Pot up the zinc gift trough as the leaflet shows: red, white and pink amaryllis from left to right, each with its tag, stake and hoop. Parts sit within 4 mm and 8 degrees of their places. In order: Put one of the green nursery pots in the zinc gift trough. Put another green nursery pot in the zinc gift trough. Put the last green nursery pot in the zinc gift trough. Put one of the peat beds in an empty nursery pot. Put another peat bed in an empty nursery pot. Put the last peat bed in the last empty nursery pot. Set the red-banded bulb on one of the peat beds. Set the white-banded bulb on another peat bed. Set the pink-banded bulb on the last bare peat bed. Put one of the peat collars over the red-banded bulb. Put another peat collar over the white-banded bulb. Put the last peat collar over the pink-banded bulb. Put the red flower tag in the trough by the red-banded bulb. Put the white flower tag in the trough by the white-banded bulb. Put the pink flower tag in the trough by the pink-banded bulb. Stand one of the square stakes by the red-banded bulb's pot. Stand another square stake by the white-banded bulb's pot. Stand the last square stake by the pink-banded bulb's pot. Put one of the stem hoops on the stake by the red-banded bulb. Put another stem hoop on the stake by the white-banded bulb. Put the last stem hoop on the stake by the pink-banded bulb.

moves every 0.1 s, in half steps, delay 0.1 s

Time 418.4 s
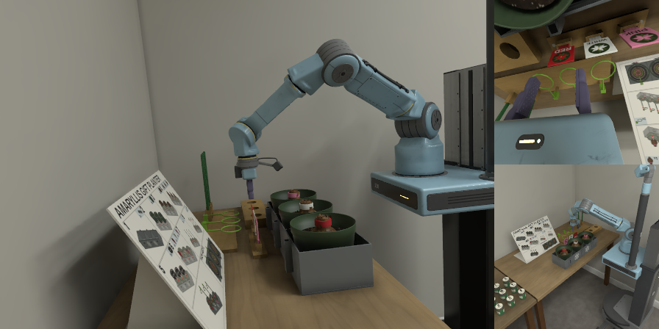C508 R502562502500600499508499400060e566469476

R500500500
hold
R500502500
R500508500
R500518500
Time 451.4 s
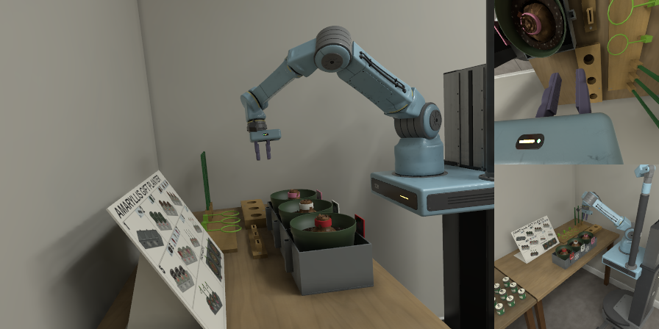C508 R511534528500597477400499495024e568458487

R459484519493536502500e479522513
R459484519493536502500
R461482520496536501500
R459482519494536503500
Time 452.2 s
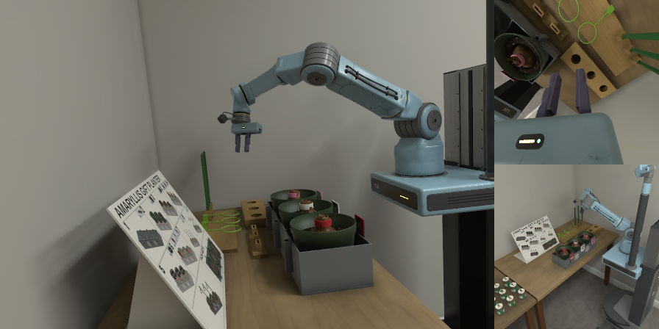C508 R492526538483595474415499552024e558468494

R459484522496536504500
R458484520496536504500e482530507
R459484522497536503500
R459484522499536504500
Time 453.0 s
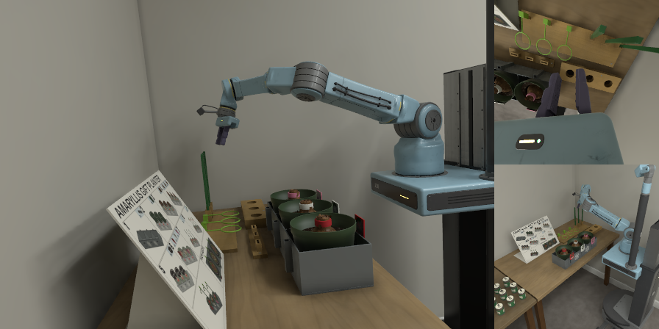C508 R474519547465592484455498589024e551479500

R458488523499536507500
R458492523499536507500
R461496523500536506500e483536517
R471502519500530506500
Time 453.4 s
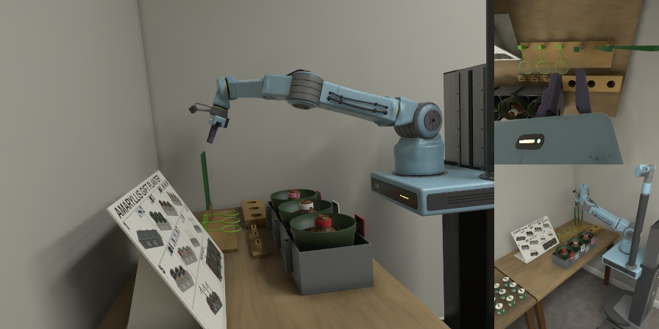C508 R465517552458591494481497598024e548485504

R479508513499520504500
R489504506500510503500
hold
hold
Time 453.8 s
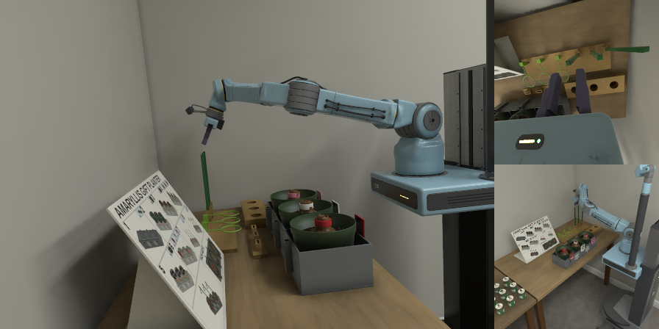C508 R462518554456590498491498600024e547488505

R501500501500500500500
hold
hold
R503506497
R504516496501502501500
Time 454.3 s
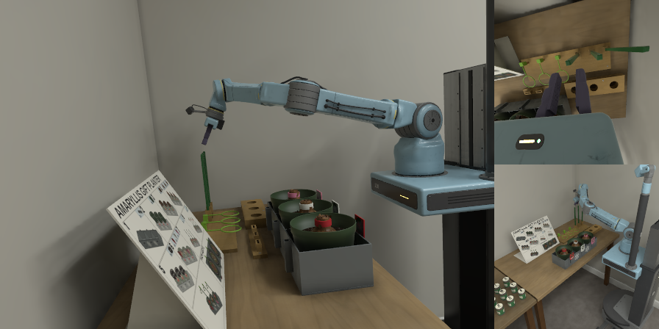C508 R462519554456590498491498600024e547488505

R501534493
R498546493500502503500
R490550496
R482548496
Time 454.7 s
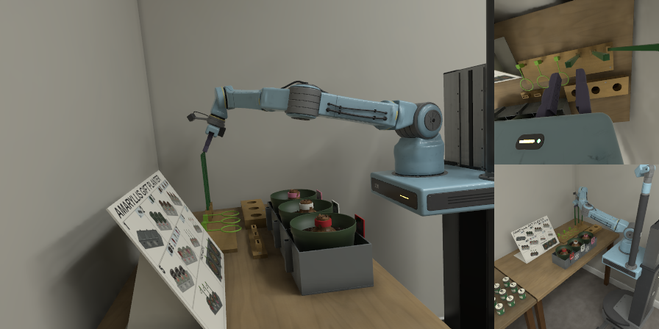C508 R462528553455589499493497600024e547493501

R477546497e490538510
R479542496
R484530496
R491520494
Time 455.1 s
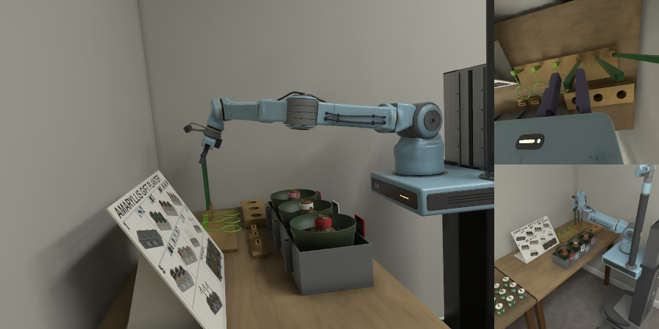C508 R458536552455589499493497600024e545500503

R496510496
hold
hold
R500500500500500500476
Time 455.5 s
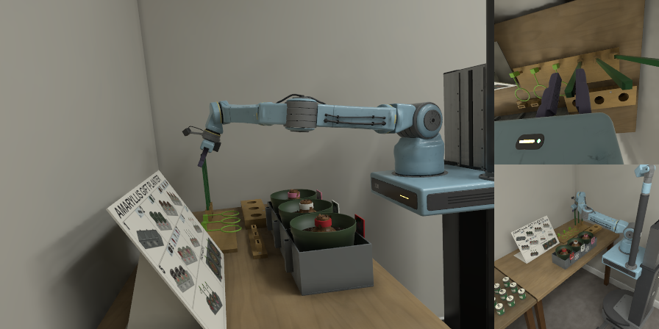C508 R457538551455589499493497600024e545501503

R500500500
hold
hold
hold
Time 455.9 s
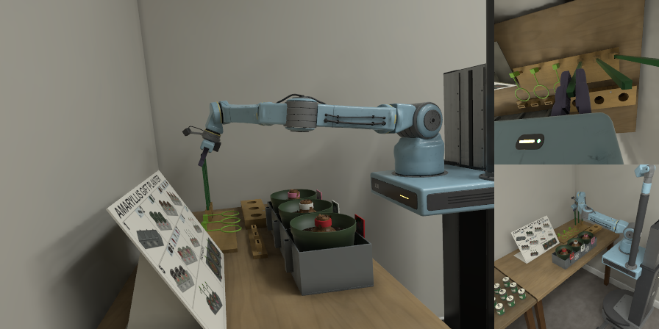C508 R457538551455589499493497600008e545501503

hold
R500498500
R500488500
R500476500
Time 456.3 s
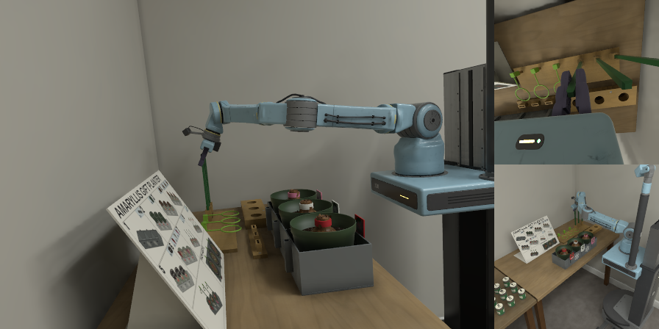C508 R457537551455589499493497600008e545500503

R500458500
R500446497
R500452497
R500470500
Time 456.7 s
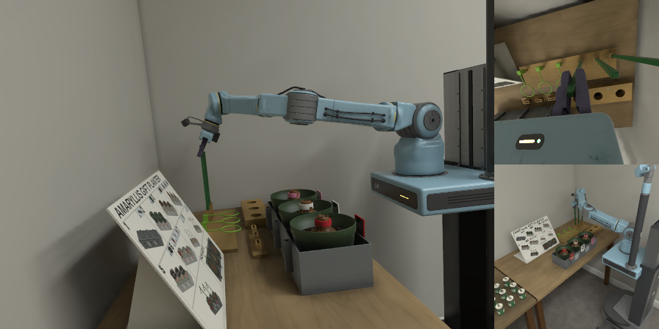C508 R457528551455589499493497600008e545495504

R500486500
R500496500
Re499508501
hold
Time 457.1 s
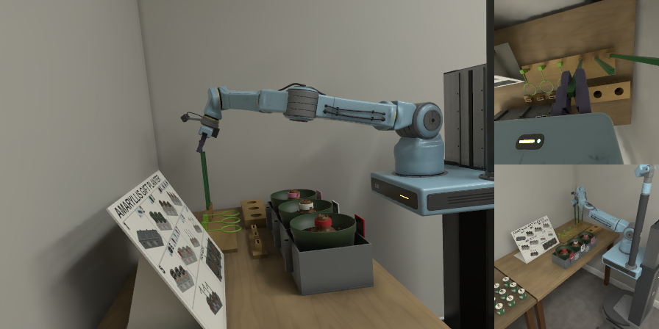C508 R457525551455589499493497600008e546493505

hold
R503490494
R506482489
R517474472
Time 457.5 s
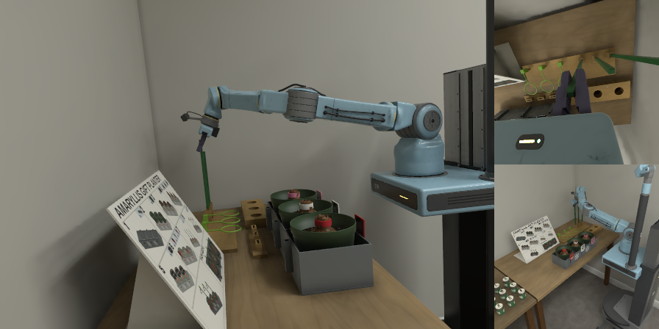C508 R457523550455589499493497600008e546493504

R526470453
R536470429
R543478416e534488410
R547484409499500499500
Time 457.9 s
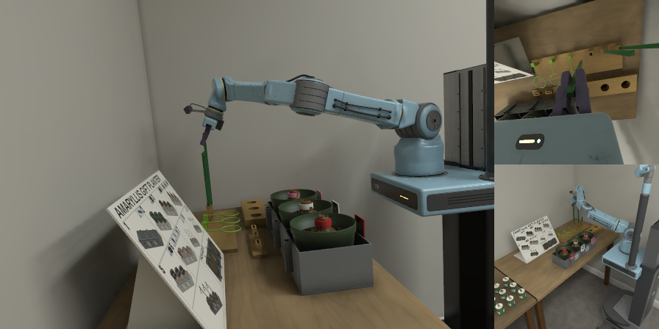C508 R465517536454589499492497600008e552488489

R550488406
R550492406
R550494403e557498413
R550494403e556504420
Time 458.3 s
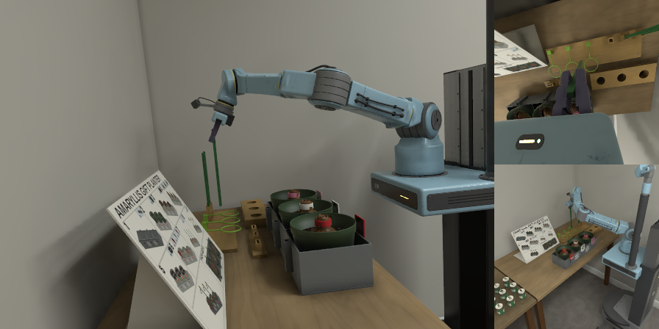C508 R474515518455589498492498600008e560486474

R550494406499500499500e557504427
R550494406e560506430
R548494407
R550494406
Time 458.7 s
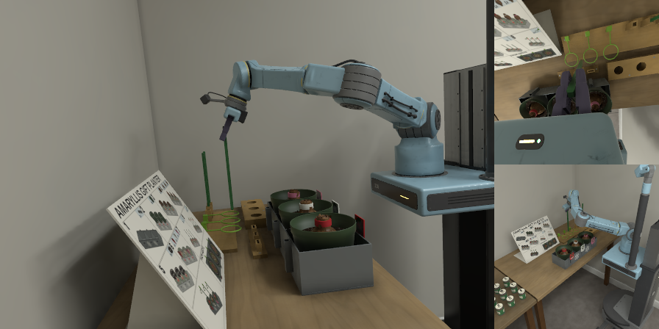C508 R486514495455589498493498600008e576488453

R550494406
R548494407
R550496406499498499500e567514451
R550494406497498500500e562518457
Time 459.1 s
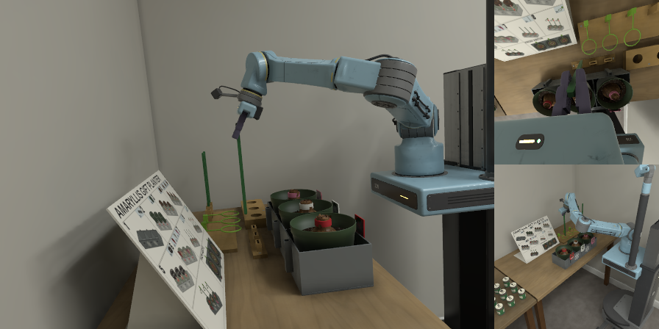C508 R497513474455589498492499600008e591489441

R548494405
R550494406
R551496405
R550498406
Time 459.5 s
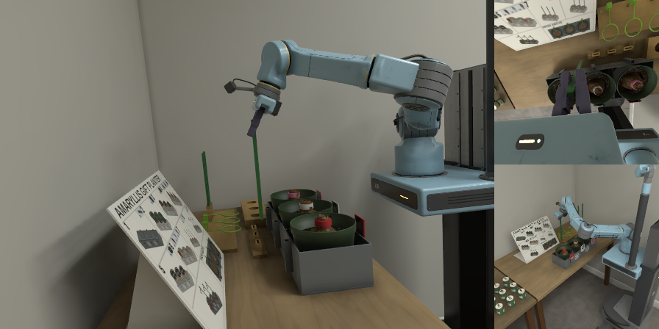C508 R508511453455589497492499600008e605493433

R546502410
R541508420499500499500
R533514437e535530484
R521516462e518526490
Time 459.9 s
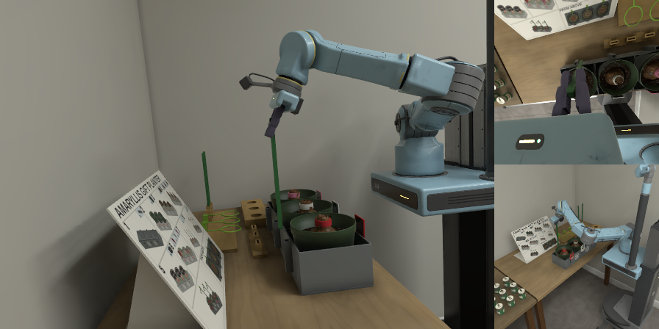C508 R517513436456589497492500600008e615497429

R510516479
R504508490
hold
hold
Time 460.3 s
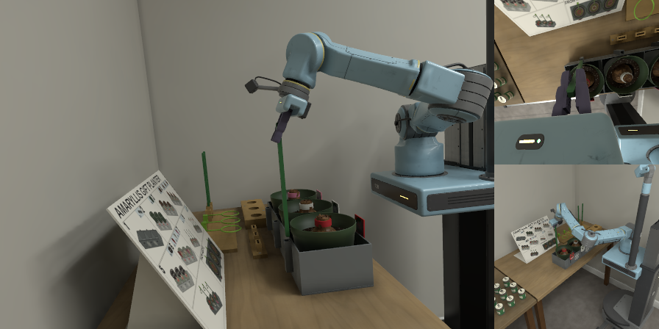C508 R519515433456590496492500600008e617500428

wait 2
R499508501499500501500
R499516501
R500522500
R500520500
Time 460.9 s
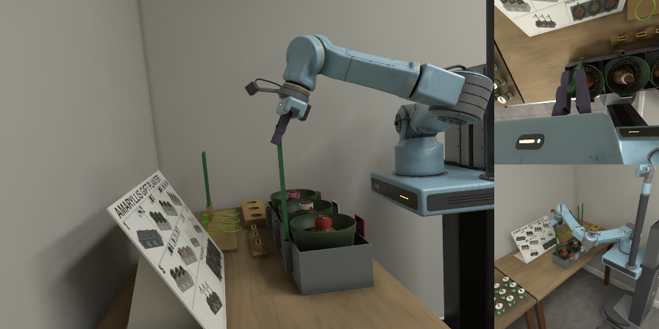C508 R519517433455589496492501600008e617502427

R500512500
hold
hold
hold
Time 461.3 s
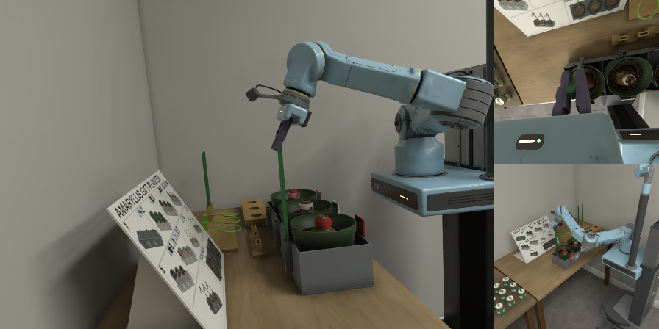C508 R519519433455589496492501600008e617503427

R500508500
R500518500
R500536500
R500550500501500499500
R500552500
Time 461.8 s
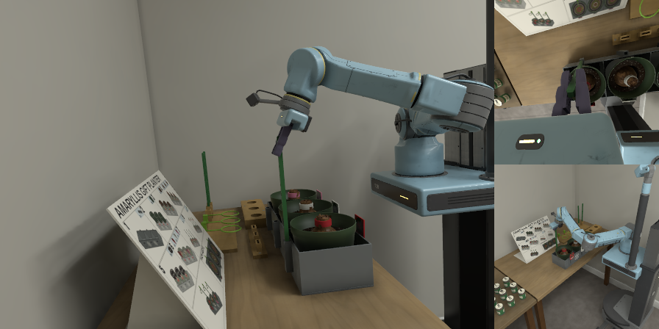C508 R519525433455589496492501600008e618508427

R500546500
R501534501499500499500
R500522500499500499514
R501510499
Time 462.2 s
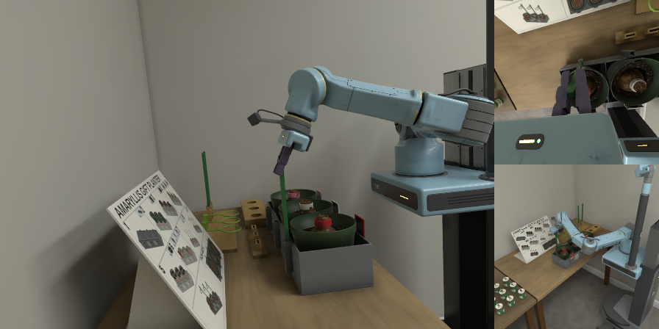C508 R519534433456590496492501600008e618513426

hold
hold
hold
hold
R503492506501500501500e497504500
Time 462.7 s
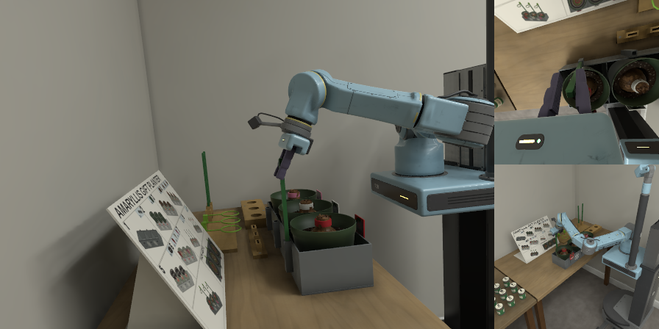C508 R519535433456590496492501600022e618513426

R506482511500500503500
R513460510
R518440507500500500503
R510432515
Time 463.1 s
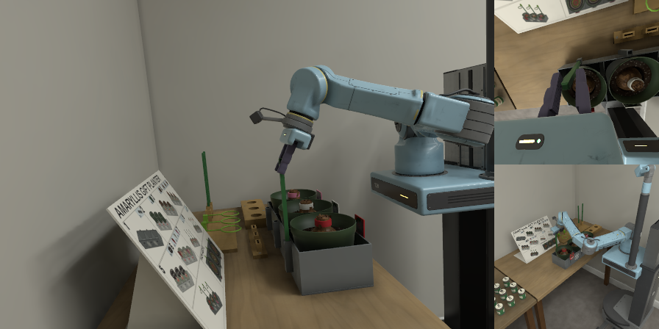C508 R521528435455589496492501600022e620508426

R495440531
R475452560501500501500
R463468584e454462519
R457480598500500503500e445472522
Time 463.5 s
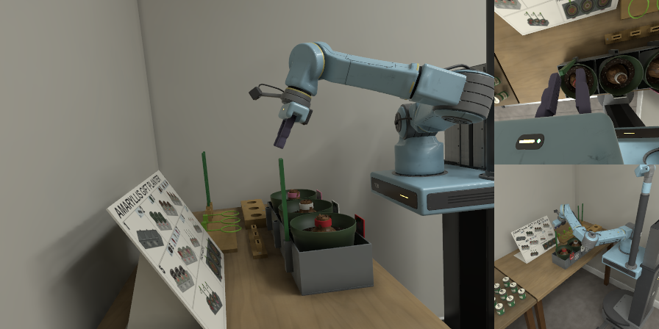C508 R518516444455589496491500600025e614497429

R456490600
R456494600
R455498601
R455500604501500501500
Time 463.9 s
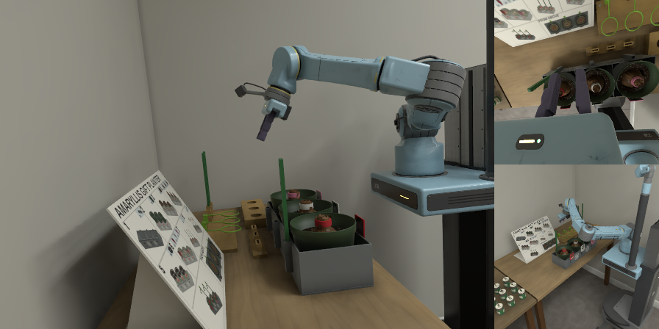C508 R509514466454589496492500600025e601490435

R456500602e433482540
R455498601500500503500e430484546
R453500600e430484552
R456500602e430484557
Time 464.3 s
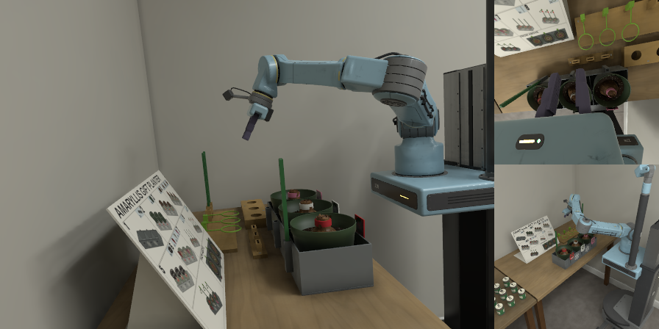C508 R499514489452588496491500600025e586486446

R456500600501500501500
R455498601
R455498601500500503500
R456498602e436492574
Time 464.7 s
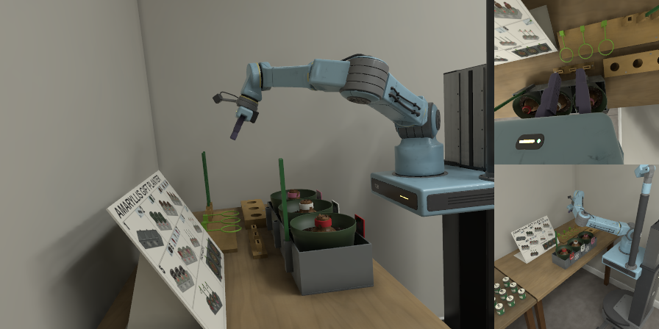C508 R489514511452588497491499600025e571483461

R456500602e437498579
R455502601501500501500e440500584
R455500604e446500590
R456500602500500503500e449504593
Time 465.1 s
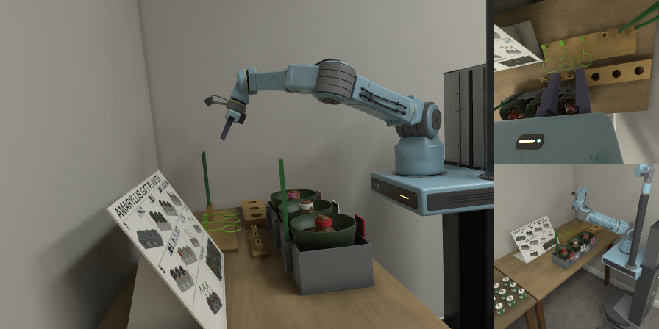C508 R480514530451587497491499600025e561482474

R456500602500500503500
R456504600
R456506597500500503500
R461512585e470520591
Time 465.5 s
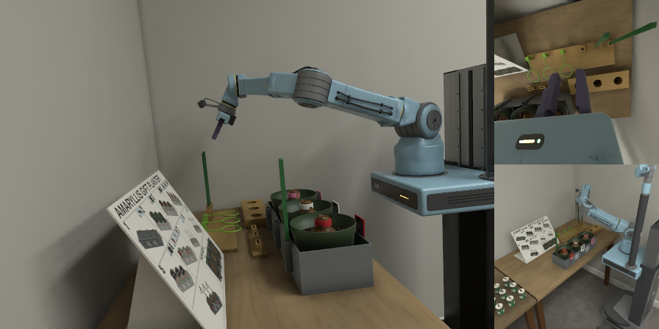C508 R470515556450586497491498600025e549484501

R468516570e478526574
R479518544501498501500
R489516526
R496512510
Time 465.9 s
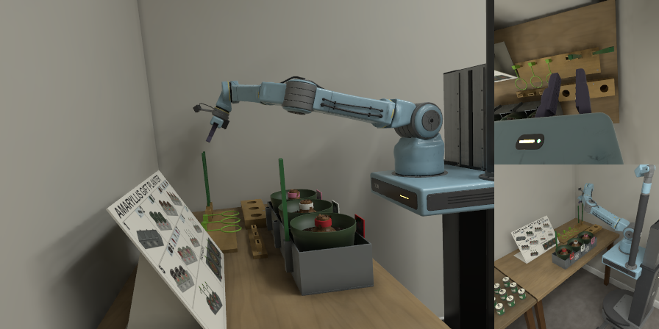C508 R464518569449586497491498600025e546488513

hold
hold
hold
R499506496
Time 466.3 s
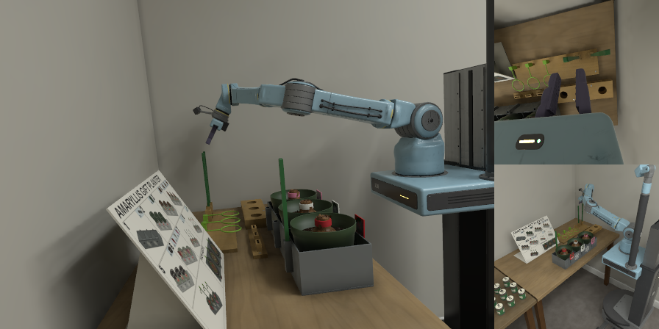C508 R464519570449586497491498600025e546488514

R496516493500502500500
R490532490501504499500
R487544487
R483548489501502499500
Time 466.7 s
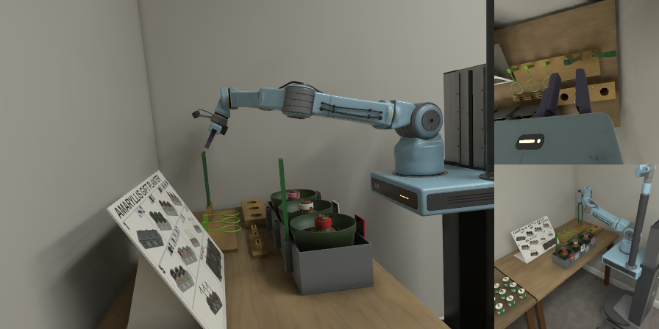C508 R462525568449586498492497600025e545492512

R479546493
R476542496
R479538496e493534510
R483530495
